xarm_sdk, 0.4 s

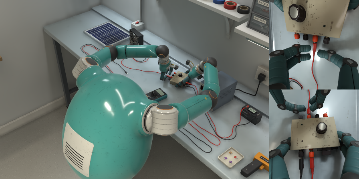R 600 59 20, -9 63 -77, 99 17 3, 103, tips 0 -60 146, 12 60 147, -12 61 146. L 571 154 17, 34 7 -94, -92 -20 -35, 14, tips 0 16 129, 12 -15 131, -12 -15 130. Base. Camera -608 -735 1147, 54 54 -65, 70 -72 -1
right.set_servo_cartesian([599.6, 59.3, 20.3, 178.0, -39.7, 101.0])
right.set_gripper_position(695)
right.move_thumb(0.0, -59.5, 146.1)
right.move_index(11.5, 60.3, 146.6)
right.move_middle(-11.5, 61.0, 146.1)
left.set_servo_cartesian([571.2, 154.5, 16.5, -159.7, -0.1, -77.8])
left.set_gripper_position(91)
left.move_thumb(0.0, 15.9, 129.2)
left.move_index(11.5, -14.7, 130.5)
left.move_middle(-11.5, -14.7, 130.3)
base.move(0.0, 0.0, 0.0)

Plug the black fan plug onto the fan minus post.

right.set_servo_cartesian([597.8, 59.0, 16.3, 179.7, -39.7, 100.0])
right.set_gripper_position(597)
right.move_thumb(0.0, -14.7, 142.1)
right.move_index(11.5, 19.5, 143.9)
right.move_middle(-11.5, 20.9, 145.3)
left.set_servo_cartesian([545.6, 182.4, 50.5, -163.0, 0.4, -82.5])
left.set_gripper_position(86)
left.move_thumb(0.0, 15.2, 129.4)
left.move_index(11.5, -14.9, 130.5)
left.move_middle(-11.5, -14.6, 130.1)
base.move(-0.1, 0.1, 0.0)
